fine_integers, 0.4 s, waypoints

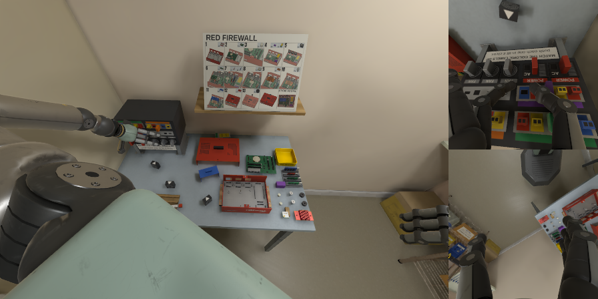R 384 -270 1329, 0 0 -100, 0 100 0, 126, tips 0 -75 145, 23 74 147, 0 74 147, -23 74 147. L 368 726 1056, 53 20 -83, -36 93 0, 23, tips 0 20 144, 23 -102 129, 0 -21 146, -23 -103 129. Base. Camera 117 45 1657, 54 36 -76, 56 -83 0
38429,-27018,132897,-2,-31366,9,12610,0,-7532,14509,2303,7365,14673,0,7365,14673,-2303,7365,14673,36798,72622,105628,-4613,25067,1421,2258,0,1972,14399,2303,-10249,12925,0,-2056,14638,-2303,-10252,12903,0,0,0

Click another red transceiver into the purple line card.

38076,-27204,132966,-2,-31404,11,12610,0,-7528,14510,2303,7360,14675,0,7360,14675,-2303,7360,14675,38610,73650,105967,-4566,24971,1428,2663,0,2426,14563,2303,-10200,12972,0,-2125,14634,-2303,-10261,12894,-35,-18,13
